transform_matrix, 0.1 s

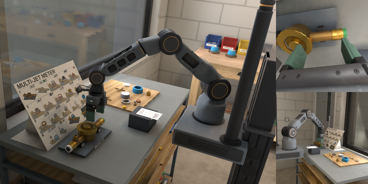R 533 269 101, 0 1 -100, 7 -100 -1, 85. Base. Camera -25 1240 694, 32 -87 -38, -92 -39 10
matrix: 0.998 0.066 0.000 0.533 0.066 -0.998 0.007 0.269 0.001 -0.007 -1.000 0.101; gripper: 0.085
base: 0.000 0.000 0.000

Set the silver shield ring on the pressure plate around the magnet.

matrix: 0.998 0.058 -0.005 0.534 0.058 -0.998 0.000 0.213 -0.005 -0.001 -1.000 0.093; gripper: 0.060
